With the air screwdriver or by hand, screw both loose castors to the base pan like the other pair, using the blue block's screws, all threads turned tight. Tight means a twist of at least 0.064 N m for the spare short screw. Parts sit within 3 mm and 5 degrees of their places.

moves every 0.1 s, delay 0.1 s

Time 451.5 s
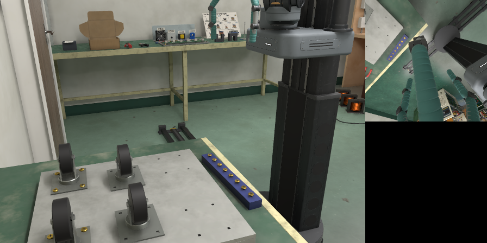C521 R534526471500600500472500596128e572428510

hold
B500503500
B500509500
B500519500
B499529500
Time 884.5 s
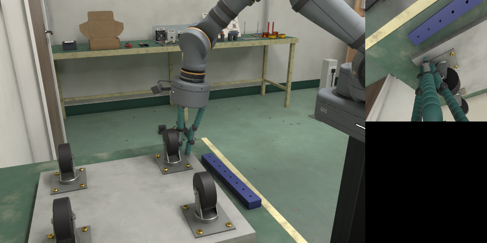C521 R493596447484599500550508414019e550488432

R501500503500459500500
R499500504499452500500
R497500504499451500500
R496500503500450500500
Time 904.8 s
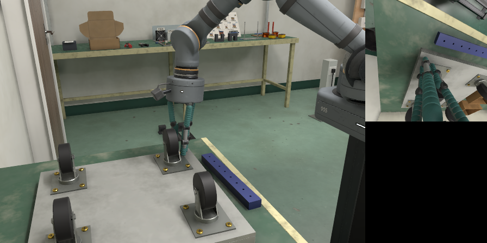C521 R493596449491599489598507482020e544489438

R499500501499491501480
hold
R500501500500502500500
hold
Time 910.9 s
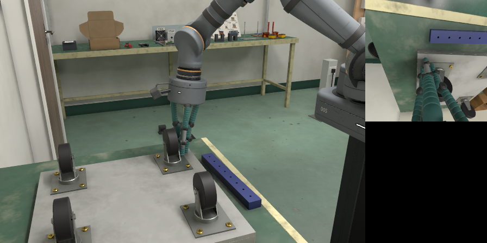C521 R493596448487599494586508450014e546489436

R501500497500544499500
R500500498499528500500
R500500500499508500510
R500500502499485500505
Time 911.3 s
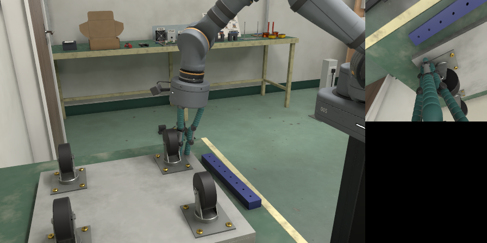C521 R493596447486599500552508415014e549488432

R500500503500466500500
R500500504500454500500
R498500504499449500500e492505513
R496500503499448500500
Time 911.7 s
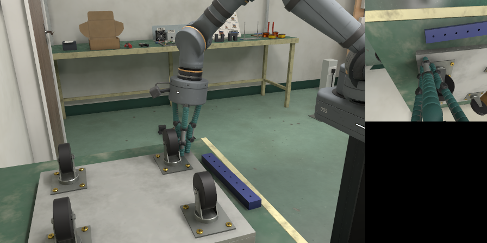C521 R493596448488599493588507453020e547487436

R496500502500451500500
R498501501500470500500
R500501500499490500480
R500500500500499501500
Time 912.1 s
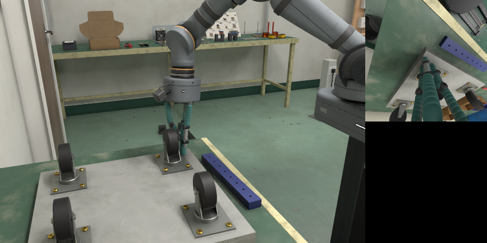C521 R492596449494599488600507505019e542490440

R500501500500502500500
R500500500500502500500
R500500500500502500500
hold
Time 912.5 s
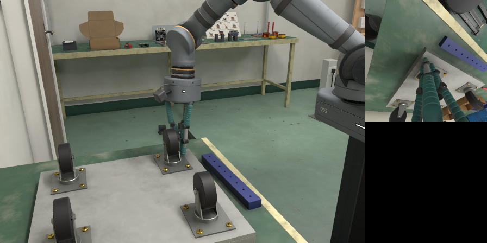C521 R492596449494599487600507505015e542490440

R500500500500505500500
R501500499500521500500
R502500498500538500500
R502500497500546500500
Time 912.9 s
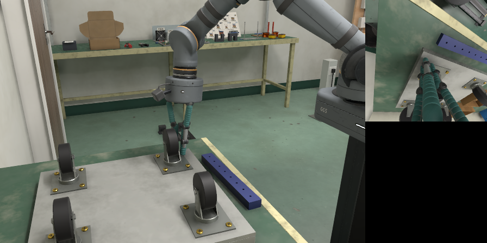C521 R492596449492599488599507491014e543489439

R502500497500548500500
R501500497500548499500
R501500497500544499500
R500500498500527500500
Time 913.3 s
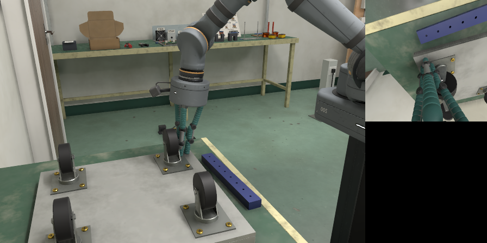C521 R493596447486599498564508423014e548488434

R500500499499510500510
R500500500499502500505
hold
hold
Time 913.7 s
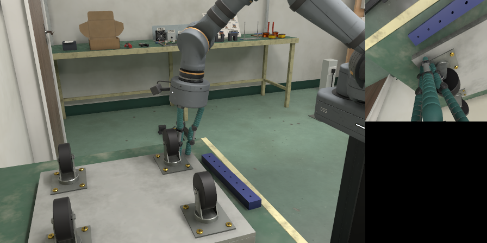C521 R493596447486599500550507414019e549487432

hold
hold
R500500502500480499500e499504504
R500500504500459499500
R499500505500451500500
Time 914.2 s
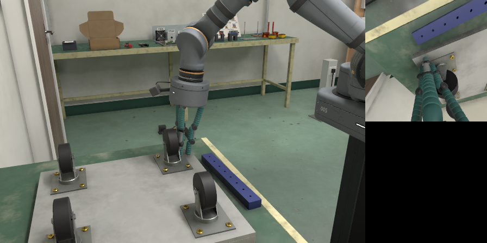C521 R494596447487599498560507421020e548488433

R497501504500451500500
R496500502500451500500
R496500502499454500500
R497500501499472500500
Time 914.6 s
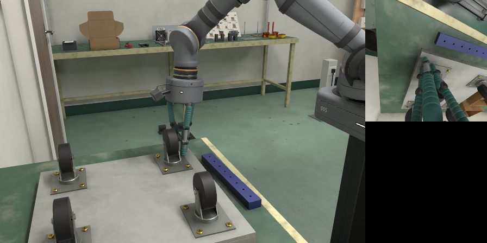C521 R492596449493599490599506491020e544489438

R499500500500491500480
hold
R501501500500502501500
hold
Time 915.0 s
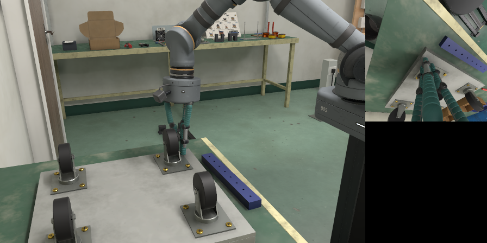C521 R492596449494599489600506507016e541490439

R500500501500501500500
R500500501500502499500
R501500501500505500500
R502500500500521500500
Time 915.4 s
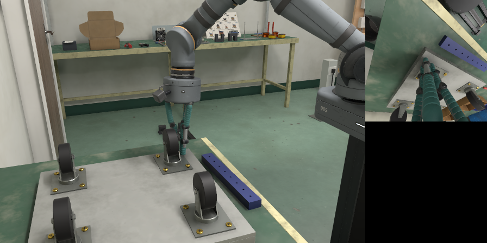C521 R492596449494599488600507504014e542490439

R503500499500538500500
R503500498501546500500
R502500497500548499500
R502500497500548499500e510501487
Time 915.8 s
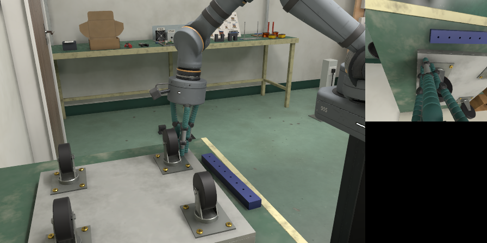C521 R493596448488599494586508450014e546488436

R501500497500544499500
R501500498500528500500
R501500500499507500510
R501500502499484500505
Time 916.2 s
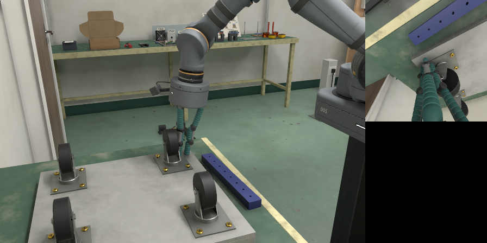C521 R493596447486599500551507414015e549488432

R500500503500466500500
R499500503500455500500
R497500504499450500500
R496500503499448500500
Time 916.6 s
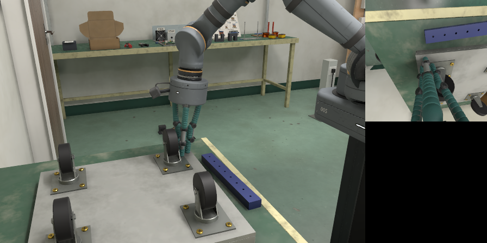C521 R493596448489599494588507452020e547488435

R496500502500451500500
R498500501500469500500
R499501500500490500480
hold
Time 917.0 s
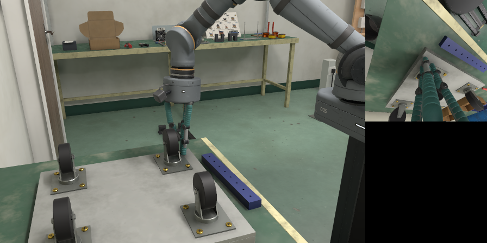C521 R492596449494599488600506507019e542489439

R500500500500502500500
hold
R500500500500502500500
hold
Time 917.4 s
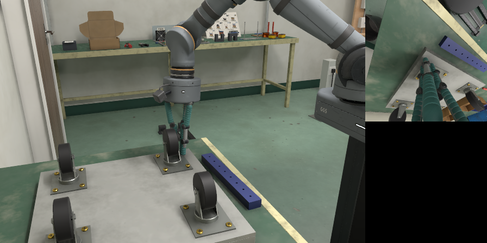C521 R492596449494599488600506505015e541490439

R500500500500505500500
R501500499500521500500
R503500498500538500500
R503500498500546500500
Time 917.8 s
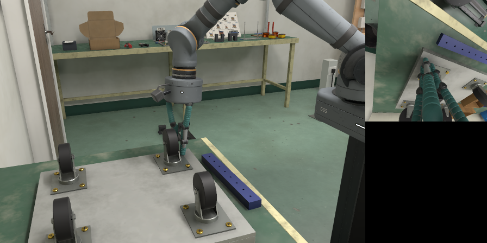C521 R492596449492599490598507483014e543489439

R502500497500548500500
R502500497500548499500e510501487
R501500497500544499500
R501500498500528500500
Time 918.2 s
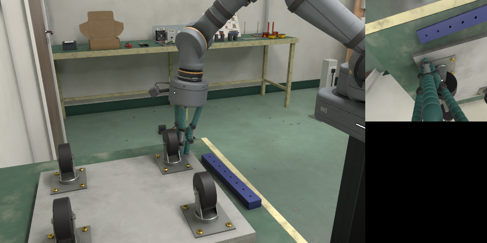C521 R493596447487599498564507423014e548488434

R500500500499510500510
R500500500499502500505
hold
hold
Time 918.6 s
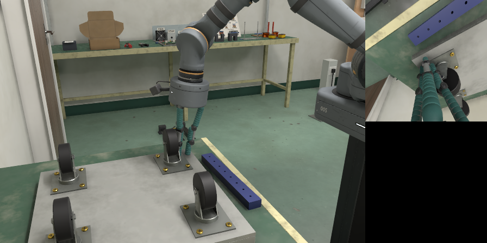C521 R493596447487599500550507414019e549488432

hold
hold
R500500502500479499500
R500500503500459499500
R498500504500452500500
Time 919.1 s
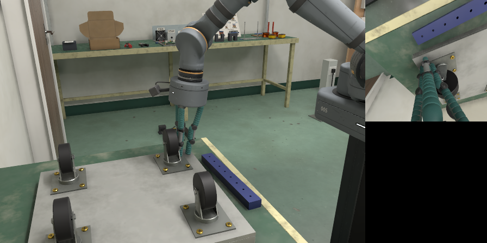C521 R493596448488599497567506426020e548488433

R498500504500451500500
R497500503500451500500
R496500502499454500500
R498501501499472500500
